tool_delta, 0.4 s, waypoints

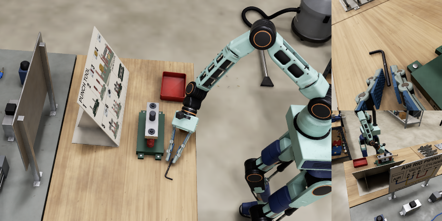R 148 1488 972, -29 59 -75, -94 -2 35, 19. Base. Camera 2410, 6 77 63, 100 -8 0

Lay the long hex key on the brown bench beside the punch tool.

R502499492500499500501 B500500500
